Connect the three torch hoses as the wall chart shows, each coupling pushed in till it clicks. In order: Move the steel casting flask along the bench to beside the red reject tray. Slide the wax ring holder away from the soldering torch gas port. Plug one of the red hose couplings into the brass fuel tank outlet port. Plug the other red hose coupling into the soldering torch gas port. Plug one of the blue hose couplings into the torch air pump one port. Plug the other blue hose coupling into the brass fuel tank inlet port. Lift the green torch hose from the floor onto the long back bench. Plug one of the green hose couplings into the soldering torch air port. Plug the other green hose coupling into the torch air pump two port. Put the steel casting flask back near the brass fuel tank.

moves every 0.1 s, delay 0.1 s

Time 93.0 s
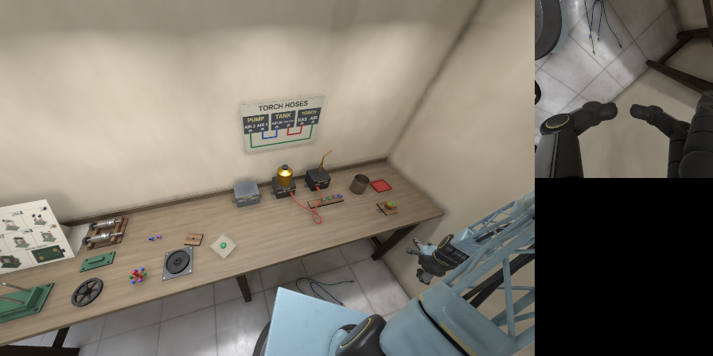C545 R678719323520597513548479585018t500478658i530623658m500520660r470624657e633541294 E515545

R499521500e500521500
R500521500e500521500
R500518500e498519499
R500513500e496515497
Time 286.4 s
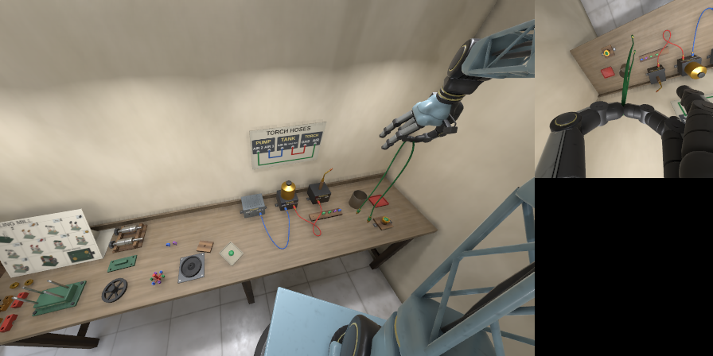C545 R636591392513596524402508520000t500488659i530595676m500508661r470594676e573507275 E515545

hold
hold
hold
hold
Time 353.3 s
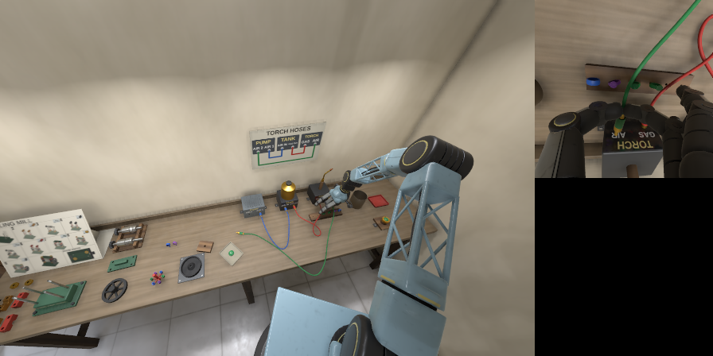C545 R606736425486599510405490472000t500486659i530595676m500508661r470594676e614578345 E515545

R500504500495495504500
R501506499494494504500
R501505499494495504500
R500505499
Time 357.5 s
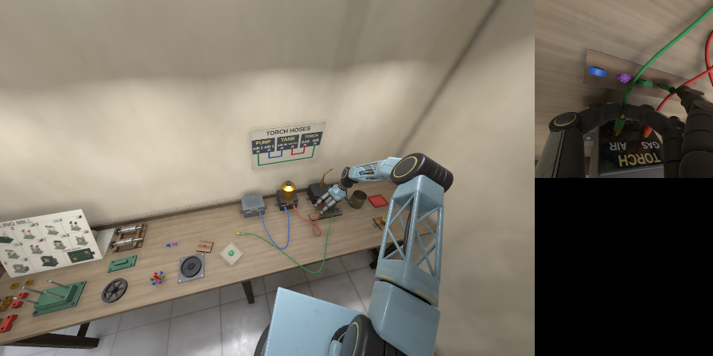C544 R605744430477597495413477456000t500487659i530595676m500508660r470594676e619597350 E515545

Rt500515490m500478485r500501500
R499499504t500519486i500501500m500471479
R499498505t500520486m500471478
R498498507t500520486i500500501m500471478
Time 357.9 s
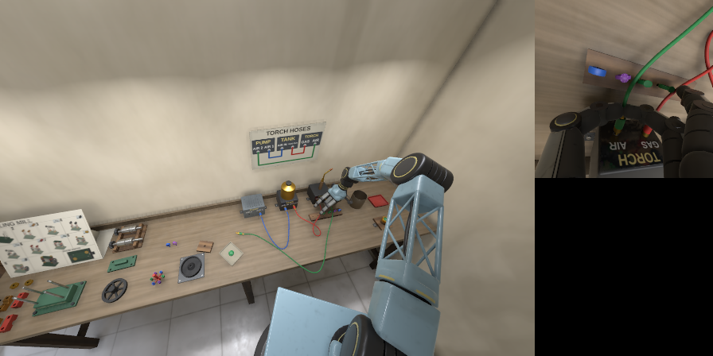C544 R605743430477597495413477456000t500488658i530595676m500507659r470595676e619597350 E515545

R498498507r500499500
R498497508
R497497509i500499500
R496497511
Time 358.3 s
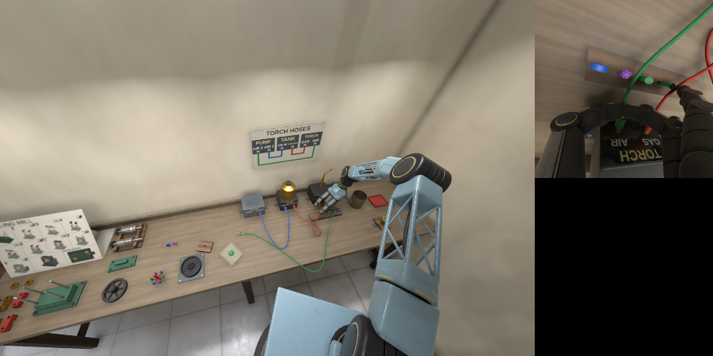C544 R605743432477597495413477456000t500488658i530596676m500507659r470594676e618597351 E515545

R496497513t500518487m500473481r500501500
R496497515t500516489i500502499m500476484r500502499
R494497516t500513491i500504498m500479487r500504498
R500501498500500500500t500512492i500506497m500482489r500506497
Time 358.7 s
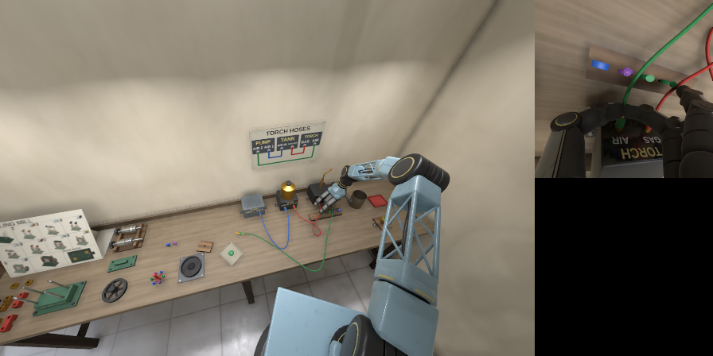C544 R605743433477597495413477456000t500488659i530595676m500507660r470595676e617599351 E515545

Rt500510493i500508496m500484491r500508496
R501500500t500509494i500508496m500486493r500508496
Ri500507496m500486492r500507496
R501499501t500510493i500505497m500485491r500505497
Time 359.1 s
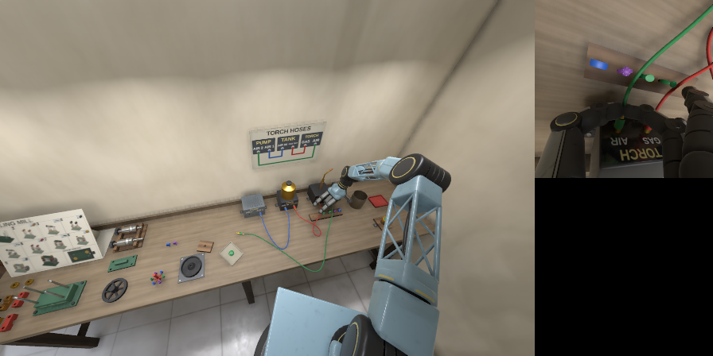C545 R605743432477597495413477456000t500488659i530603672m500507660r470603672e618598350 E515545

R502499501t500511493
R502499499t500511492m500484490
R502499497t500512492m500483490
R502499496m500482489
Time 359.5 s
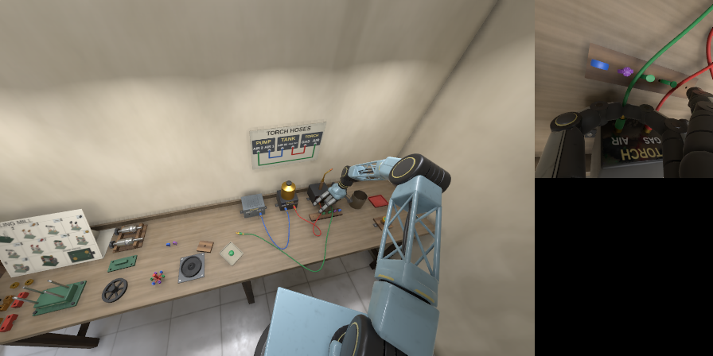C545 R606743432477597495413477456000t500488660i530608670m500507660r470608669e618598350 E515545

R502500496t500513491r500499501
Ri500499500m500481488
Rt500514491i500499501r500498501
Rt500514490i500498501m500480487r500498501
Rm500480486
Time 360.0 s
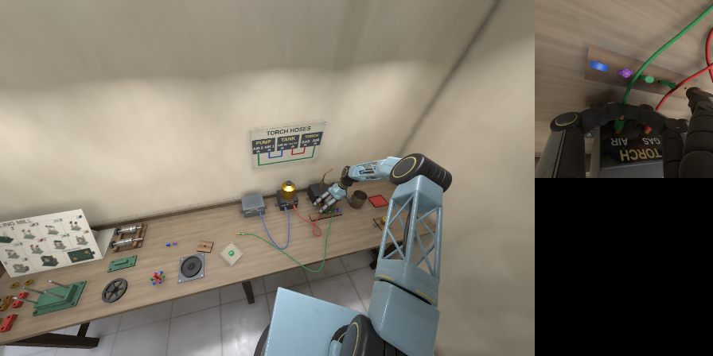C545 R605743431477597495413477456000t500488659i530607670m500506660r470606670e618597350 E515545

Rt500515490i500498501m500479486r500499501
Rt500515489i500498501m500478485r500498501
Rt500516489
R502500497i500498501m500477484r500498501
R500499500t500517488i500498501r500498501
Rm500476483
Ri500498501m500475482r500498501
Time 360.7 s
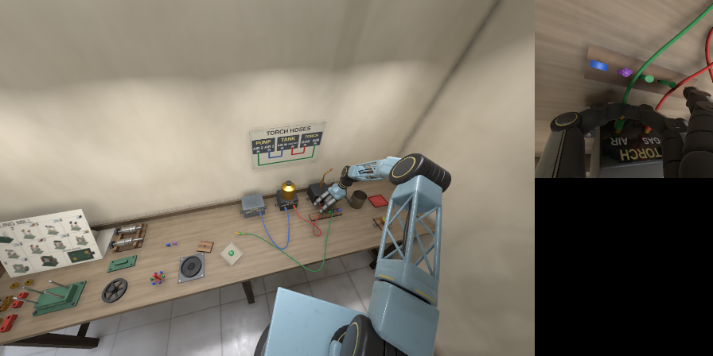C545 R605743432477597495413477456000t500488659i530603672m500506660r470603672e618598350 E515545

R501500499t500518487i500498502r500498501
Ri500497502m500474481r500498502
R500499500r500498502
Rt500519486i500497501m500473480r500497501
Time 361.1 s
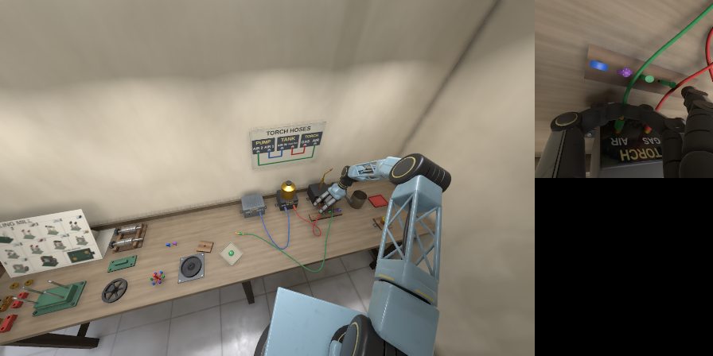C545 R605743432477597495413477456000t500488659i530601674m500506660r470602673e618598350 E515545

hold
Ri500498501m500472479r500498501
Ri500500501m500473480
Rt500511491i500509495m500484488r500509496
Rt500498496i500516490m500502497r500516490
Rt500491498i500521486m500513500r500516490
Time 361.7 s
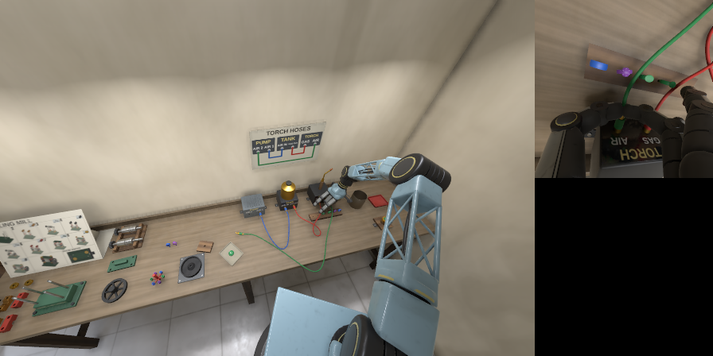C545 R605743432477597495413477456000t500488659i530603672m500506660r470603672e618598350 E515545

Rt500491499i500518487m500513501r500516489
R500500499t500492499i500511491m500512501r500513490
Rt500496500m500504500
Rt500499500
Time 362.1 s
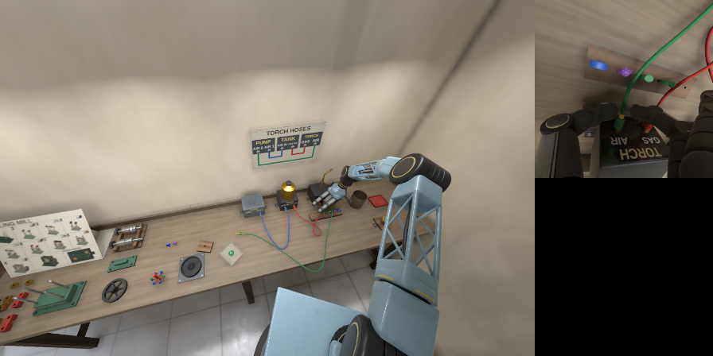C545 R605743432477597495413477456019t500478657i530623658m500521660r470623659e618598350 E515545

hold
Rm500499500
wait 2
R501491498
R502481495
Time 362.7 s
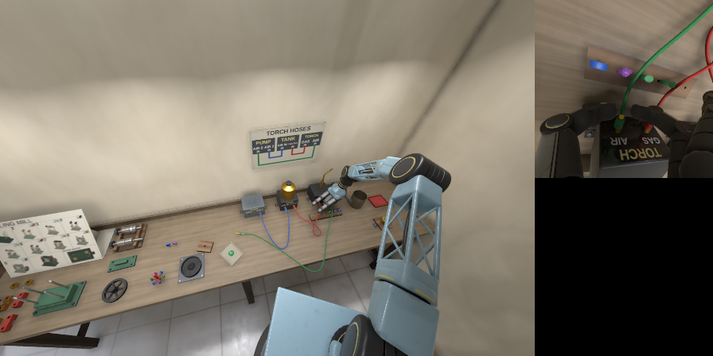C545 R605743432477597495413477456019t500478658i530624657m500520660r470625657e618598350 E515545

R498470492
R490465488500499500500
R479461481501496499500
R469460474502493498500
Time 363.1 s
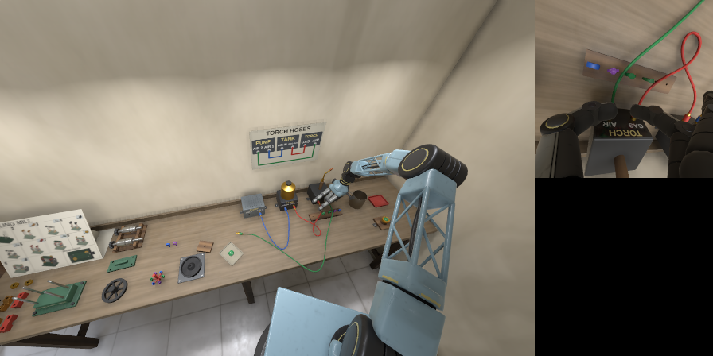C545 R603730428477597496413478455019t500478658i530624657m500520660r470625657e618587346 E515545

R462462472507490495500e491448477
R458467473511487492500e494451474
R457475475513487490500e486456478
R457483479514487489500e468458487
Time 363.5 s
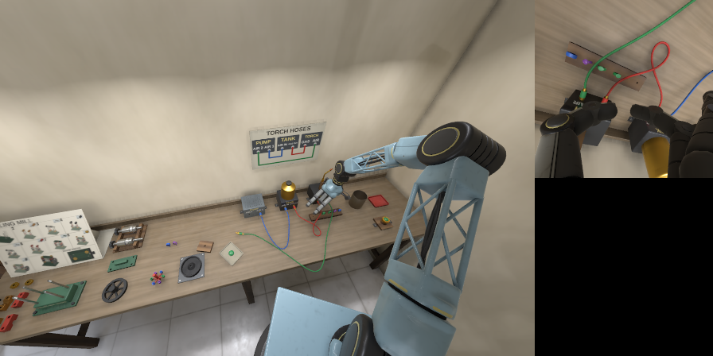C545 R586715416487599505420493440019t500478658i530624657m500520660r470625657e614565337 E515545

R456488482513488490500e457463494
R460491485511489493500e457471497
R465495487509490494500e458478500
R466496488507490494500e456482501
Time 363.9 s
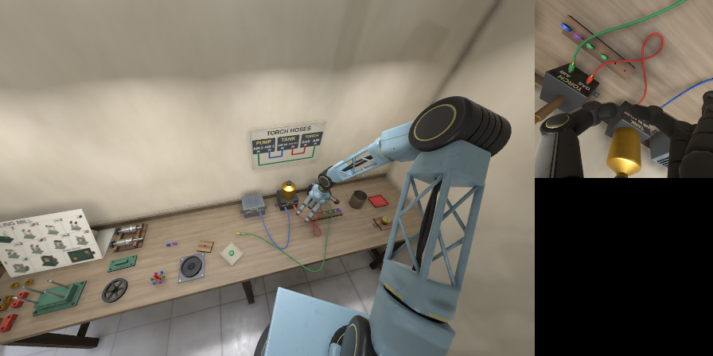C544 R569710409498597522432515428019t500478658i530624657m500520660r470625657e598548333 E515545

R456497487505488496500e455485502
R446497484502484497500e457489502
R442498484501482497500e461493502
R441500484500482498500e466497503
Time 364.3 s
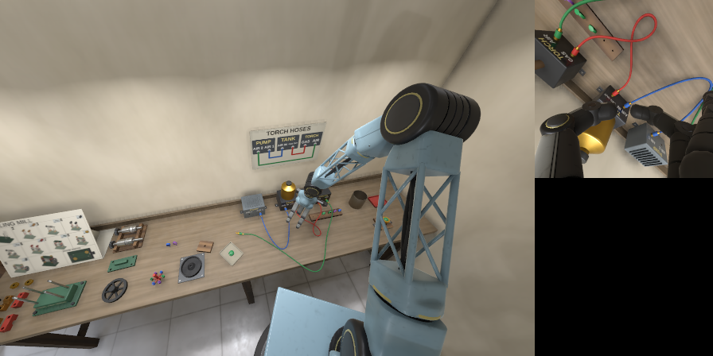C545 R549708404498596528450523417019t500478658i530624657m500520660r470625657e578542334 E515545

R441500485500482498500e470499504
R441500485500482498500e471500504
R441501484499482499500e474503505
R442503485498482499500e485508508
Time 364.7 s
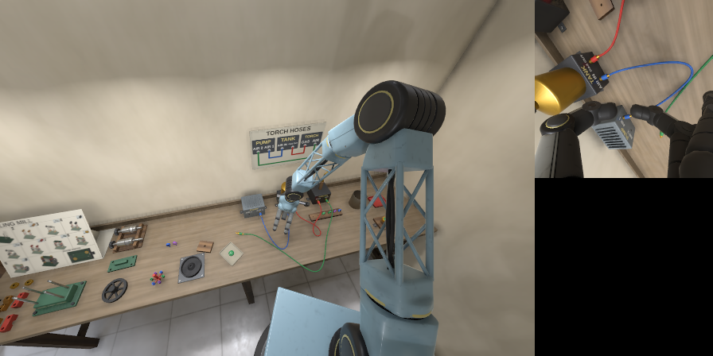C545 R523709397494596527474525407019t500478658i530624657m500520660r470625657e564541336 E515545

R449505488495483500500e509519517
R457507490491485502500
R462508493489487503500
R461512493486490503500e517540528
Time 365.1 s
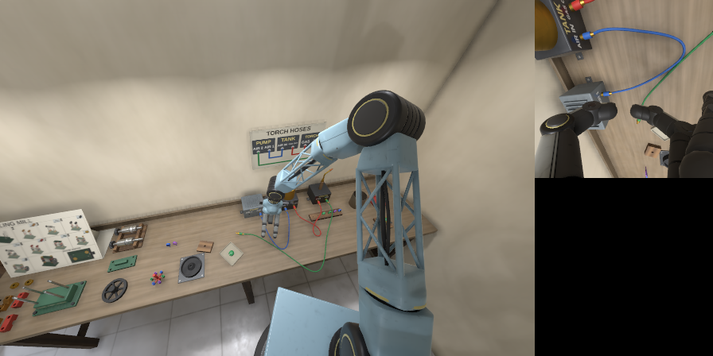C545 R502711392488598516498516401019t500478658i530624657m500520660r470625657e564548342 E515545

R457515492484494503500e498540527
R455520491483496503500e482539526
R455526491485497502500e476543526
R457529491489498501500e476544524
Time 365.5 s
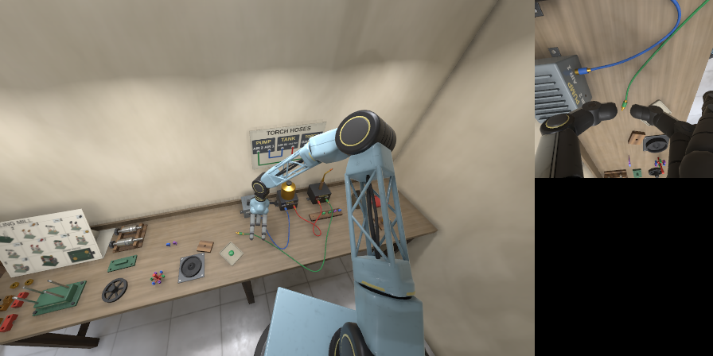C545 R483718388485598492507493400019t500478658i530624657m500520660r470625657e565565353 E515545

R463529492493499500500e475537518
R471526494
R478523495
R484519496
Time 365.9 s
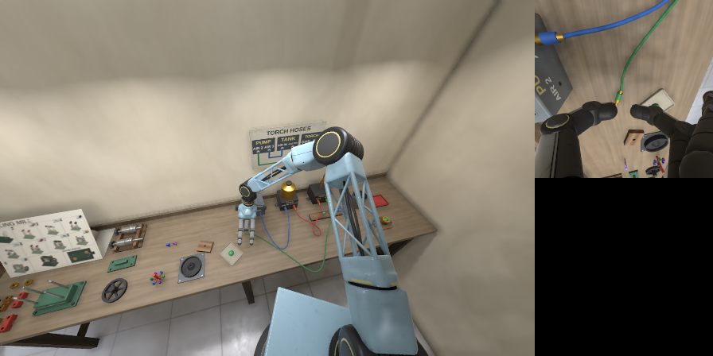C545 R468730385485597483508484402019t500478658i530624657m500520660r470625657e554581362 E515545

R488513497
R493508498500500501500
R497503499
hold
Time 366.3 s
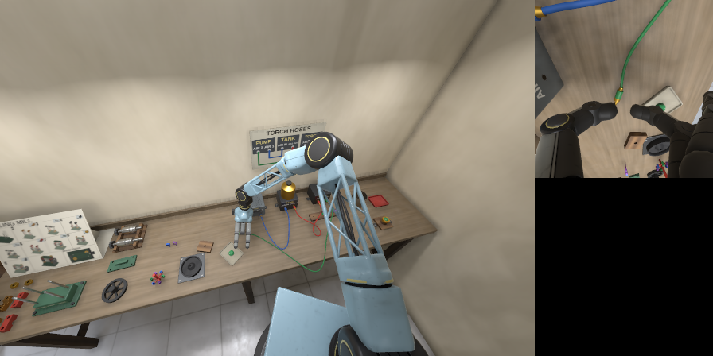C545 R464736384484597483508484402019t500478658i530624657m500520660r470625657e548586363 E515545

hold
hold
hold
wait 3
R504508499500501500500
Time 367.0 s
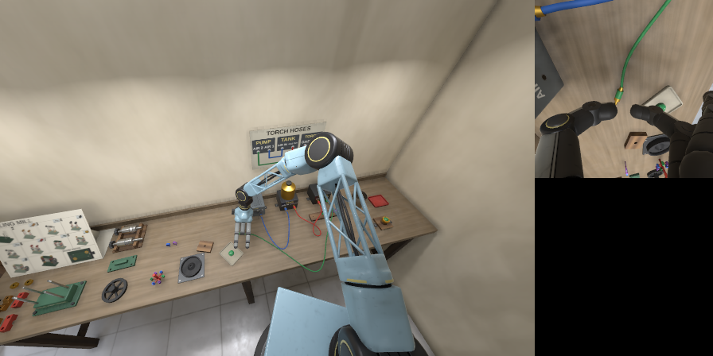C545 R463736384484597483508484402019t500478658i530624657m500520660r470625657e548586363 E515545

R508517497500503500500
R508522497500503500500
R507522497500503500500
R505520497
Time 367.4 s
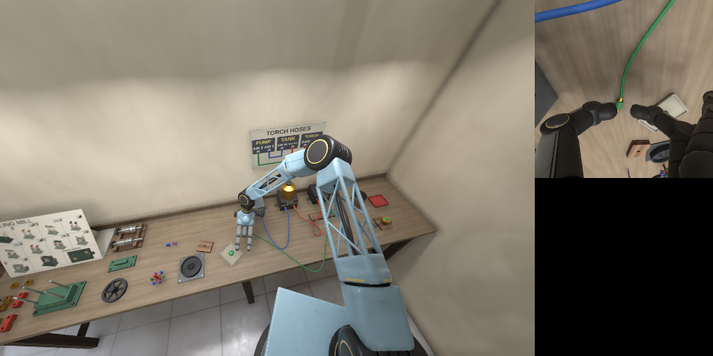C545 R466743383484597483505484401019t500478658i530624657m500520660r470625657e548589364 E515545

R503517499501501500500
R502513500
R501509499
R501504500
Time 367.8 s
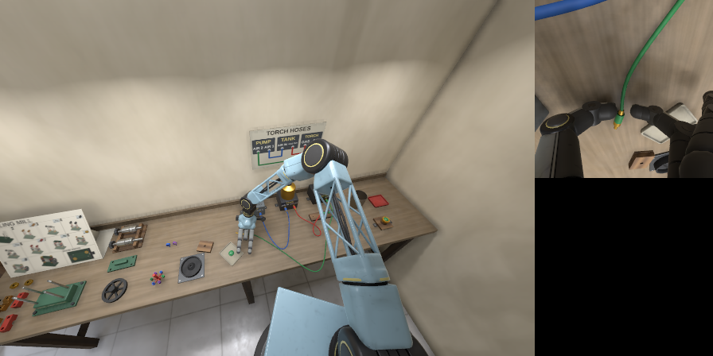C545 R467750382483597484503484401019t500478658i530624657m500520660r470625657e547593366 E515545

R500501500
hold
Rt500501500m500499500
Rt500505500m500496500
hold
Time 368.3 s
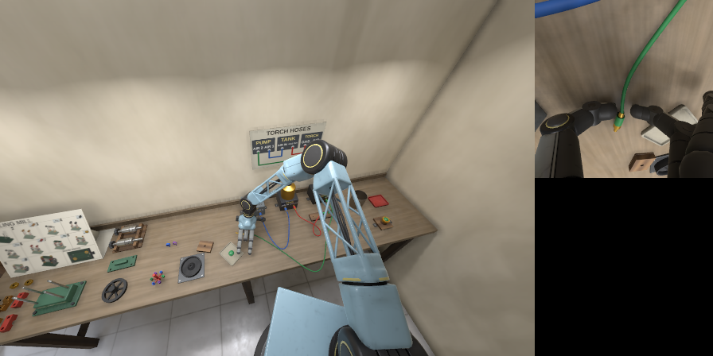C545 R467750382483597484503485401018t500478658i530624657m500520660r470625657e547594366 E515545

Rt500504500m500496500
Rt500504500m500496500
Rm500496500
Rt500503500m500496500
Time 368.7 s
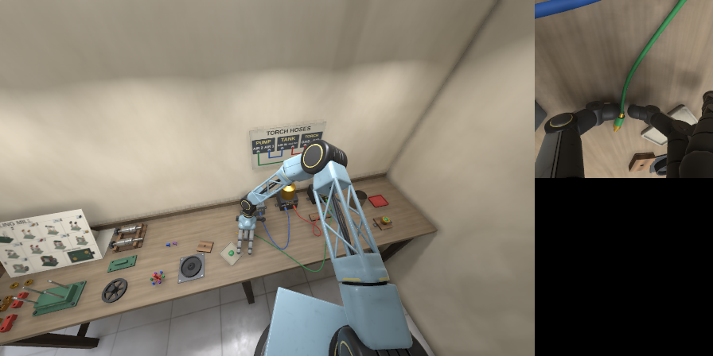C545 R467750382483597484503485401009t500483658i530624657m500515660r470625657e547594366 E515545

Rt500504500m500496500
Rt500504500m500496500
Rt500504500m500495500
Rt500504500m500495500
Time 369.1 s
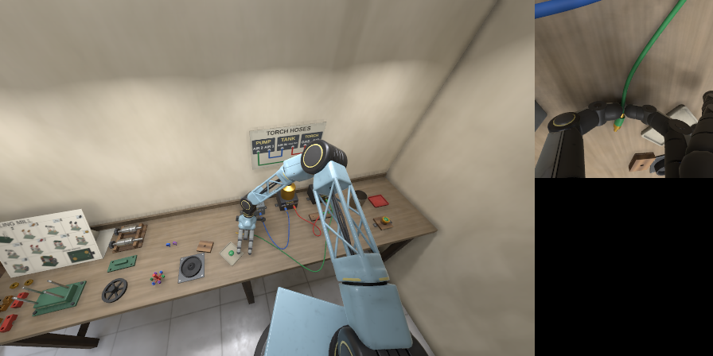C545 R467750382483597484503485401001t500486658i530624657m500510660r470625657e547594366 E515545

Rt500504500m500495500
Rt500505499m500494499
Rt500505496i500498502m500492495r500499501
Rt500510493i500494505m500485490r500495504
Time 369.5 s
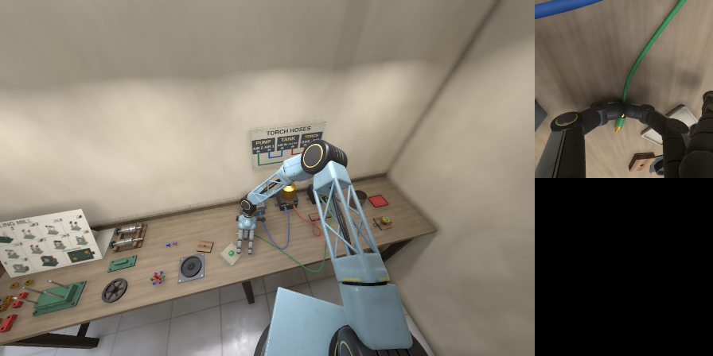C545 R467750382483597484503485401000t500488660i530624657m500509662r470625657e547594366 E515545

Rt500514490i500493506m500479485r500491507
Ri500492506m500479486r500492506
R500497500i500492506r500492506
R500492500i500492506r500492505
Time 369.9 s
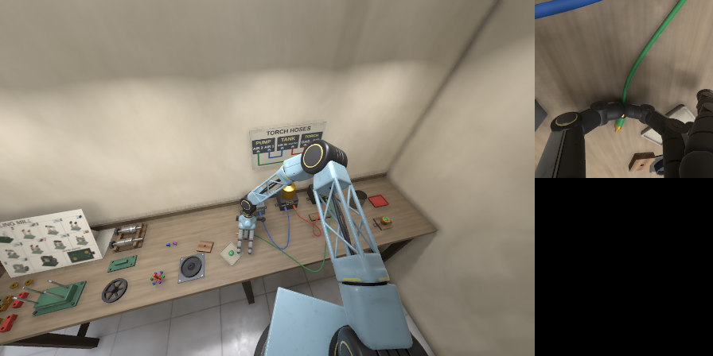C545 R467750382483597484503485401000t500488659i530618663m500509661r470617663e547594366 E515545

R502486501500501500500i500492505r500492505
R504482502500503499500i500492505r500492505
R505482503500508498500i500492505r500492505
R505486503500515497500i500492505r500492505
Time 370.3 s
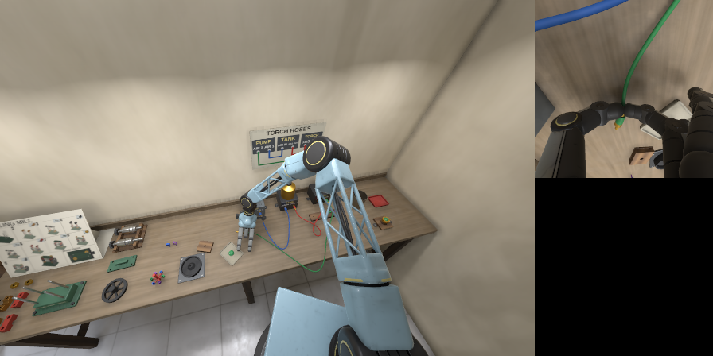C545 R468745383483597485501485401000t500488659i530608669m500509661r470608669e548589364 E515545

R505491503500520497500i500492504r500491504
R505493503501522497500i500494503r500493503
R506495504501523496500i500495502r500495502
R506496505501523496500i500496502
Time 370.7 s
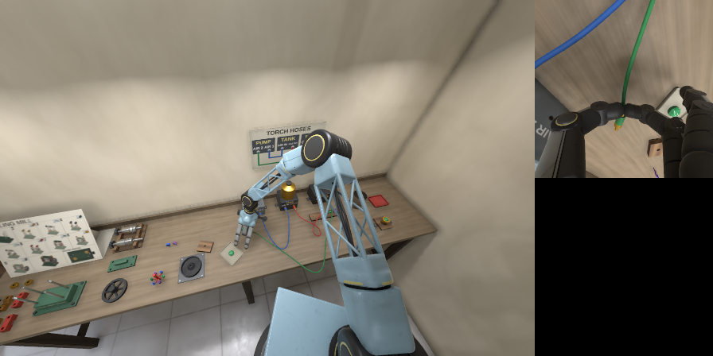C545 R470741384484598490474486404000t500488659i530598675m500509661r470597675e544580361 E515545

R505498505501522497500
R506499506501522498500
R506500506501523498500
R505503506502523499500
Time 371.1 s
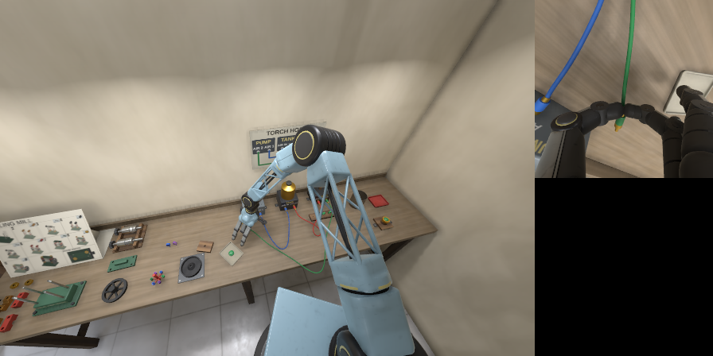C545 R473739387486599496443489419000t500488659i530595676m500508661r470595676e536574357 E515545

R504504506502522499500
R505503506502522499500
R505504507502522499500
R503504508502522500500
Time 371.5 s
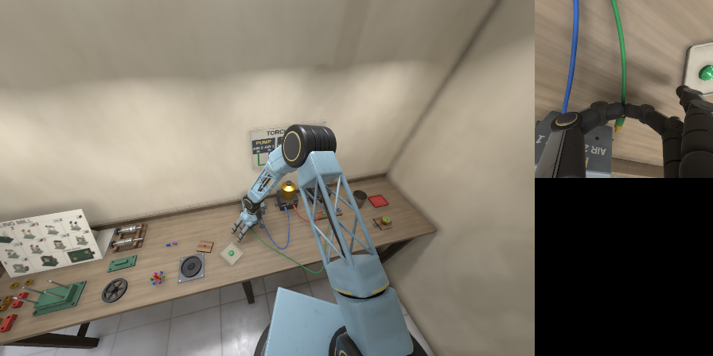C545 R475741390487599503419491442000t500488659i530594677m500508661r470595676e527571353 E515545

R502504509501517500500
R501503510501508500500
R500502508
R500501503500500500500
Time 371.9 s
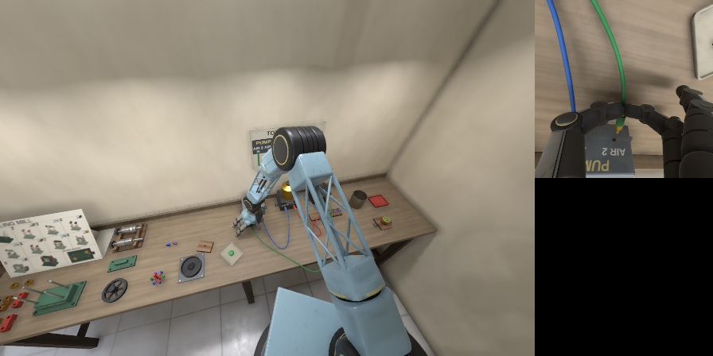C545 R476742394488599508407492463000t500488659i530594677m500508661r470595676e520571351 E515545

hold
hold
hold
R500498504498500499500
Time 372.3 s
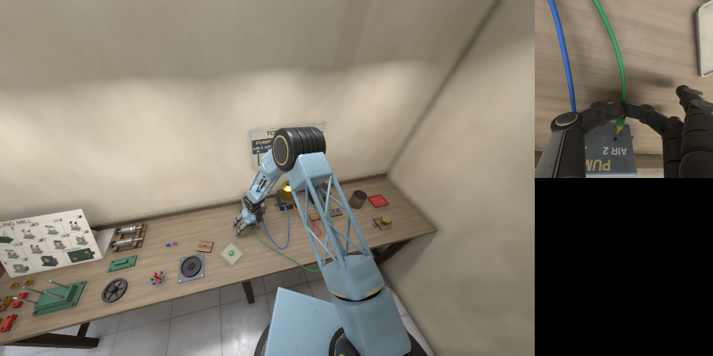C545 R476743395488599508407492463000t500488659i530594677m500508661r470595676e521572352 E515545

R500497507495499499500
R500496508494499499500
R500497506496499500500
R499497503498499500500
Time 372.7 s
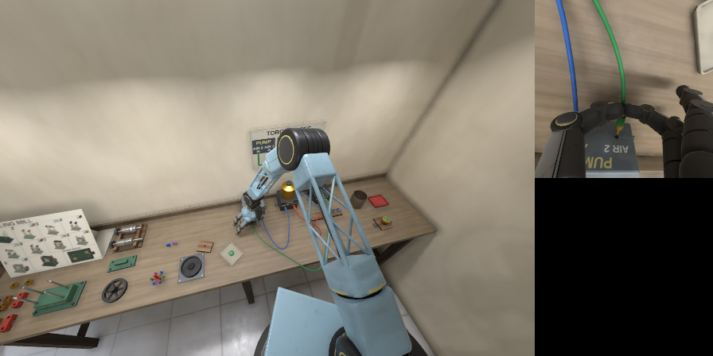C545 R476742397489599502408491463000t500488659i530594677m500508661r470595676e525574354 E515545

R500499501499500500500
hold
hold
hold
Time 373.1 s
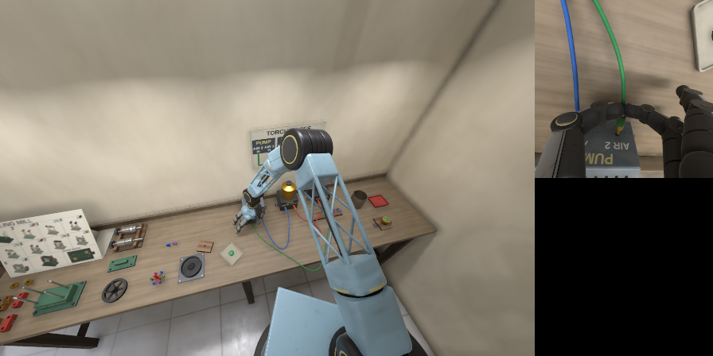C545 R476741398489599500408490463000t500488659i530594677m500508661r470595676e527575355 E515545

hold
R500500499
hold
hold
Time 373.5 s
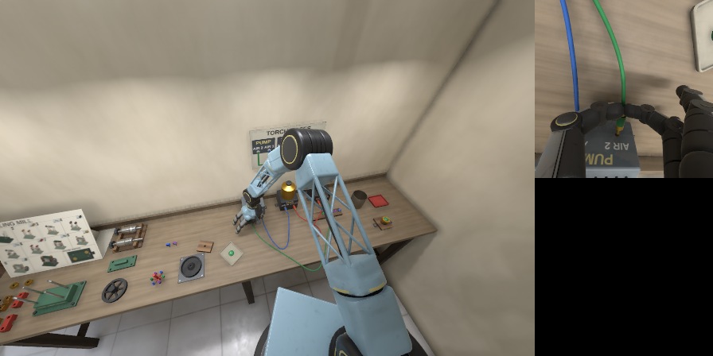C545 R476741398489599500408490463000t500488659i530594677m500508661r470595676e527575355 E515545

R500500500
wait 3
R500501502
R501501503
R500501504
